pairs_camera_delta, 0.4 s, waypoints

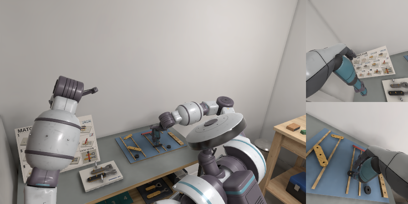R 24 274 1441, -4 92 39, -27 -38 88, 12, tips 22 42 153, 34 74 155, 9 74 155. L -382 70 896, -14 79 60, 70 51 -51, 119, tips 22 14 152, 30 -130 154, 6 -130 154. Base. Camera 884, 3 -92 -40

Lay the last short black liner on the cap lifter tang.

R: position x=+1 y=+18 z=+8 rotation rx=+0.2 ry=-0.1 rz=-0.8 grip=+1 thumb thumb_x=+0 thumb_y=+0 thumb_z=+0 index index_x=+0 index_y=+1 index_z=+0 middle middle_x=+1 middle_y=+0 middle_z=+0 | L: position x=+0 y=+0 z=+0 | base forward=+0 left=+0 turn_left=+0.0
